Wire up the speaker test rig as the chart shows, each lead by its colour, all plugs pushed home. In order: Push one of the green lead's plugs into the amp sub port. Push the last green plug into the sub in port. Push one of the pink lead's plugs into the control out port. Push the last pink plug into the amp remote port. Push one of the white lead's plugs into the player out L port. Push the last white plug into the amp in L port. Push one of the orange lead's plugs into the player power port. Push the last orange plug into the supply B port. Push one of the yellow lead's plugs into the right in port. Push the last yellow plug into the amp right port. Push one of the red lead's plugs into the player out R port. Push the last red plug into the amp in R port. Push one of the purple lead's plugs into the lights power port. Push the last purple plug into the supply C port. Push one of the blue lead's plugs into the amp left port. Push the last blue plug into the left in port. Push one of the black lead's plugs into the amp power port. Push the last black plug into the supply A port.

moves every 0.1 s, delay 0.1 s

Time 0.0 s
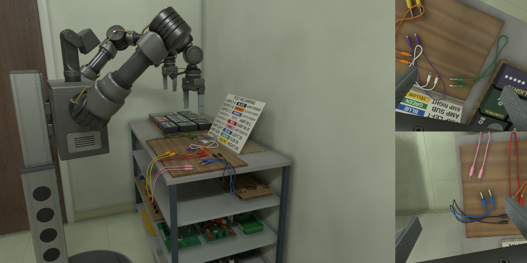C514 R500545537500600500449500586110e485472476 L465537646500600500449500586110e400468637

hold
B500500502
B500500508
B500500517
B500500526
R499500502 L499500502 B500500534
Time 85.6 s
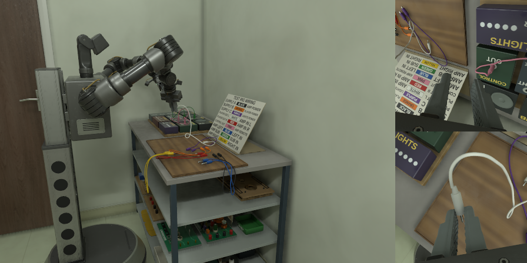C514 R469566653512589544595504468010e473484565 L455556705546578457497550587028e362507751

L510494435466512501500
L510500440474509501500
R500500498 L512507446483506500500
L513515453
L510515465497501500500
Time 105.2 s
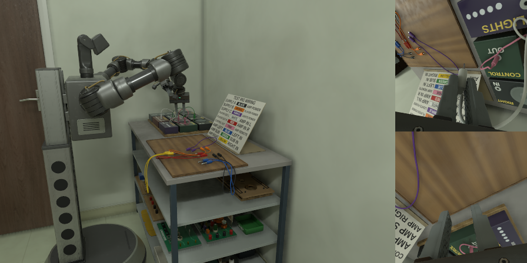C514 R480575647501597524400503492025e480499570 L461561720539579453532537587011e368503749

R537535458490485499500 L498506572523493494500e488503504
R537535457491485498500 L498505571515485497500e490506504
R537534457491484498497 L497511566508478499500e493512506
R537533457490484498500 L497523557503474500500
R529527467492487499500 L498535541501474500500
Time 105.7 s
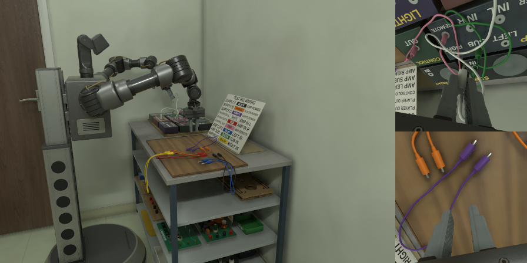C514 R500593626499600507407502463022e485506563 L458565756549587491516501599011e362505751

R515514483 L499546523501477500500
L499550509501482500500
L499549502501489499500e503519504
L499538500500494499500e502515503
L500519500
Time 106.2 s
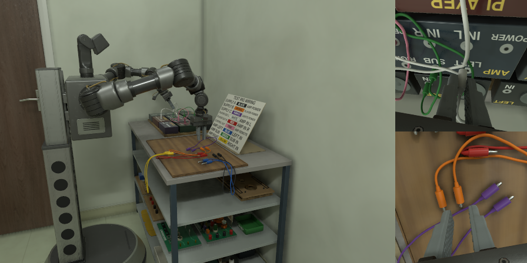C514 R508600617500600500412500453022e486509563 L457587768549587509481500598011e363516754

L500505500500499500500
hold
hold
L500500499
R500502501 L498500499
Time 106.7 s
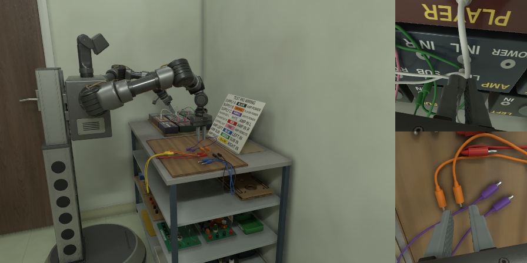C514 R508600617500600500412500453022e486509563 L457592768549587510479500598011e363518754

R500513502500501500500 L491501499
R500525503500502499500 L484501500
R500527502500502499500 L488502500
R499523501 L498501500
R500518500500501500500 L509501499
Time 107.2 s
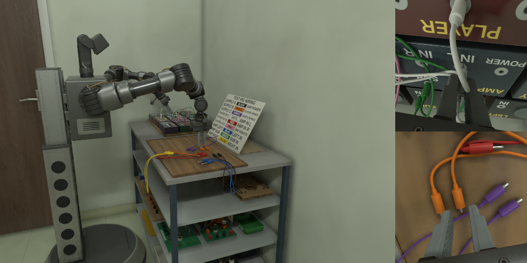C514 R508608618500600500411500455022e487514565 L452593767549587510479500598011e358519755

R501513500 L515500499
R500507500 L511500499
L504500500
hold
R500501500500500500497
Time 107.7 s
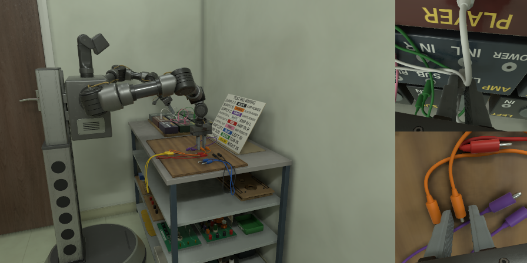C514 R508614618500600500411500455022e488518566 L457593767549587510479500598011e363519754

hold
hold
R501501500500500500481
hold
hold
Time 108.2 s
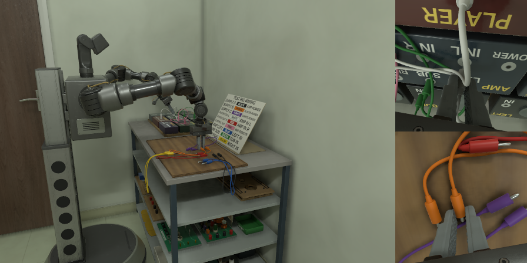C514 R508614618500600500411500455013e488519566 L457593767549587510479500598011e363519754

hold
hold
hold
R501481501500499499500 L501500500
R499461503501495498500e493469496 L501501500
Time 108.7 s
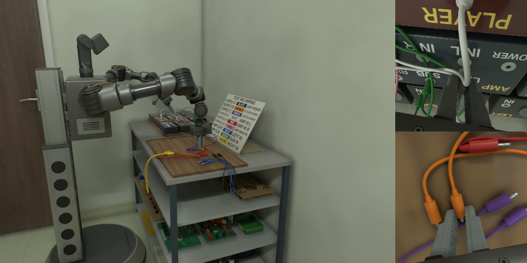C514 R508614618500600500411499455012e488519566 L457593767549587510479500598011e363519754

R491451510503481496500 L501503500501501500500
R482453517505467494500 L499505500
R477456523506457493500
R476461526506454492500
R475462527507452492500
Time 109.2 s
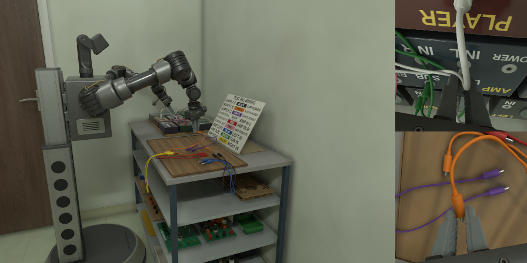C514 R500590626507599509444512418012e483501562 L457594767549587511479500598011e363520754

R474462527507452491500e486471493
R471466526507452490500e486473495 L501501500
R467472526506452489500e487477497
R462481525505453486500
R457488524505454483500
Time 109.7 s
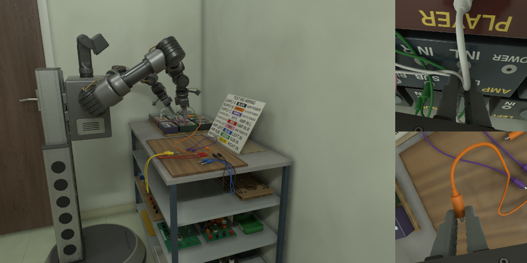C514 R484573639509595529530525408012e476487560 L457595767549587511479499598011e363520754

R458492523505455482500
R463491525505455481500e490489509
R479485532505455479500e489490512
R495481536504459479500e491492513
R502486526503474486500e495496509
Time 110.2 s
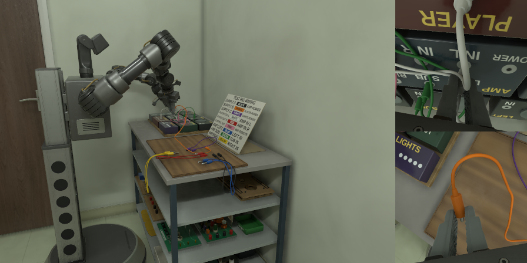C514 R466566653511588546593508464012e470480564 L457595767549587511479499598011e363520754

R503494510
hold
hold
hold
hold
